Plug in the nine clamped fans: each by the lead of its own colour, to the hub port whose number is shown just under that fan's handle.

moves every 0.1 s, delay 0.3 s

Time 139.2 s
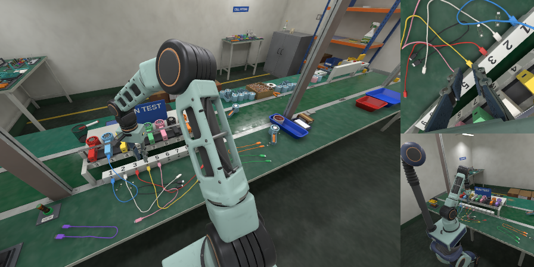C542 R428645365500600499401500517023e489528324

R551522498500520499500
R543519498500517499500e514499501
R531513498500512499500e510500502
R520508499500508499500
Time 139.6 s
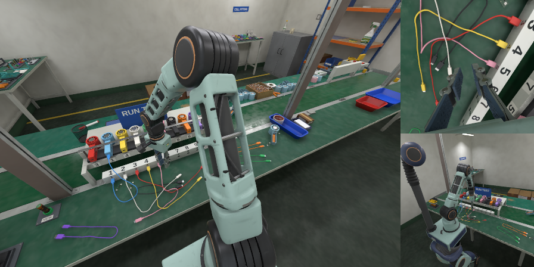C542 R453656364500600499413500549023e498523321

R509503500
R502501500
hold
hold
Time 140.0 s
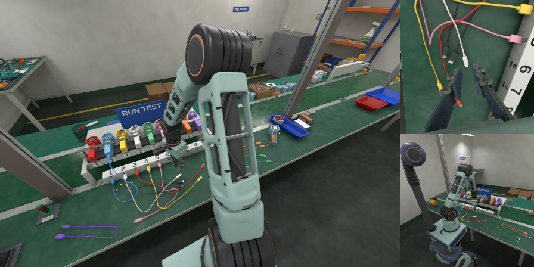C542 R468662363500600500424500565023e502522321

R499506499499500501500
R497513497497501502500
R496521496496501504500
R494526495495501505500
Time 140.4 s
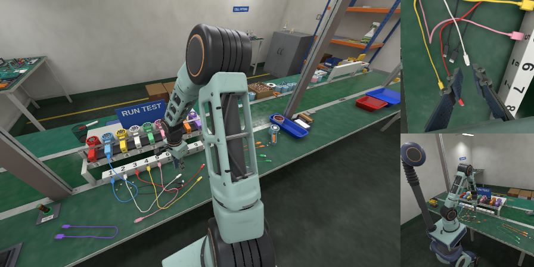C542 R468662363500600500425500566023e502522321

R495524495496501504500
R497519497
R499512498500500501500
R499506499
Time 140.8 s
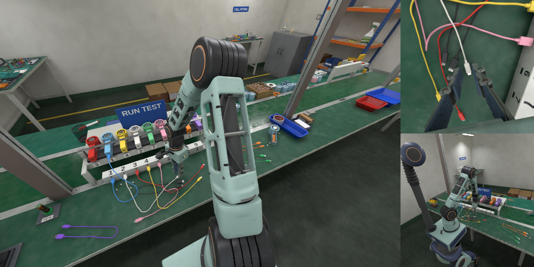C542 R466672361495600493426501567023e503528328

R500504499
R500504499500500500477
hold
hold
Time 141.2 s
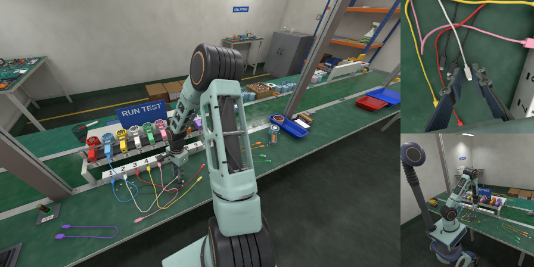C542 R466675360493599492426500567023e503531332

hold
R498502500
hold
hold
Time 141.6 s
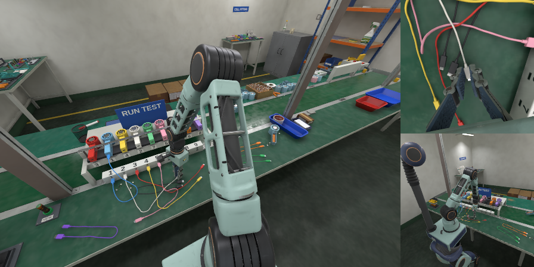C542 R466676360494599492426501567012e503532332

hold
R497499500
R495495500
R493486501500497500500
R488477502500492500500
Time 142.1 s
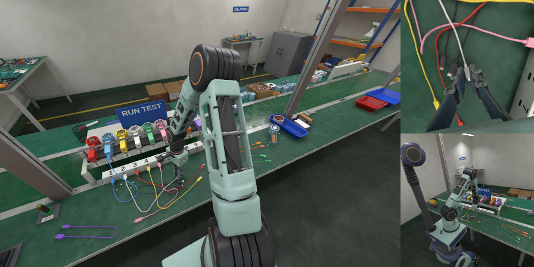C542 R466676360494600492426501567011e502532332

R482468502501486499500
R478461502502480499500
R474455502502474499500e501487484
R473454503502471499500e501490487
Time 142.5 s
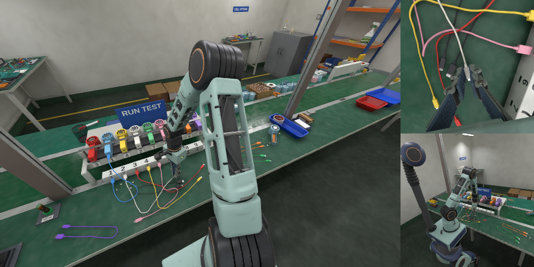C542 R463670360494599492422500563011e503529330

R470455504502469499500e498493490
R466461503502468499500e494497495
R461472503503469500500e489504502
R455481505503469500500
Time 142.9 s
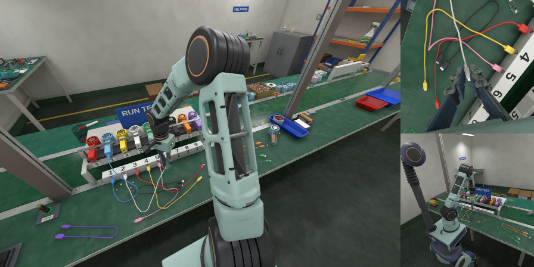C542 R452652361498600494405500531011e502523322

R455493509502473500500
R457501513502477501500
R465507520502484501500
R475508525501491501500
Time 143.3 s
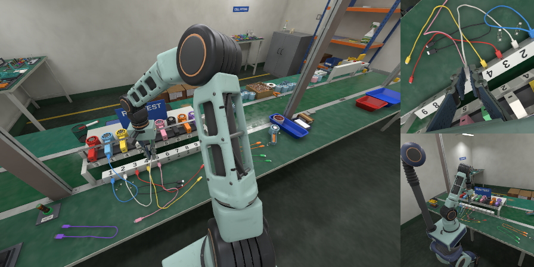C542 R435638363501600498401501484011e498524323

R484509525500496501500
R490508522
R495505514
R498502507
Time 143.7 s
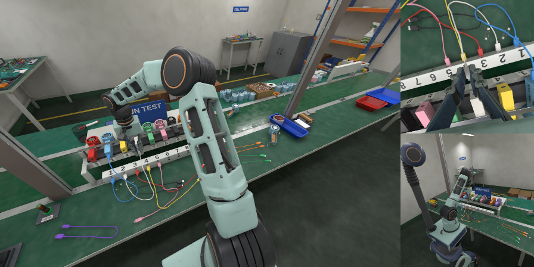C542 R420640372502600499408501460011e488535331

R499501503501500500500
hold
R500500500
hold
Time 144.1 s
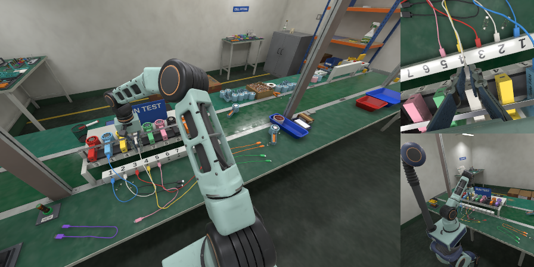C542 R417642378501600499409501459011e485540334

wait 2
R500500501
R500499503
R499499505
R498499506
R498500505
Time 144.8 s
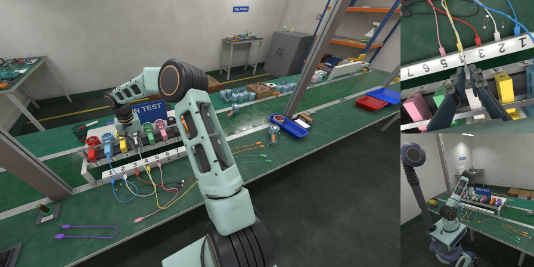C542 R417642379501600500409501459011e485540334

R498500505
R497500507
R496500508
R496500510
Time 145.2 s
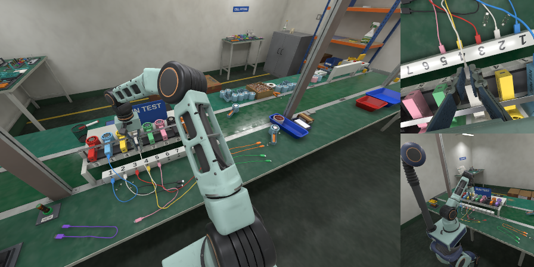C542 R417642380501600499409501459011e484541335

R495500511
R495500513502500501500
R495500513
R494500514
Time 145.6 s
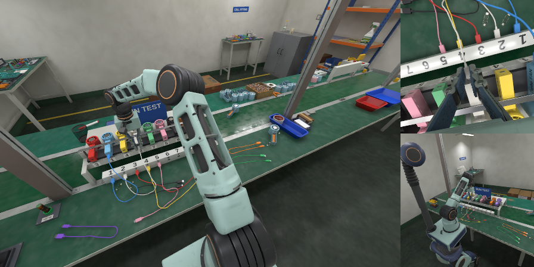C542 R416642382502600498409501459011e483543337

R493501516
R492501518
R493500517
R500502500500500500500
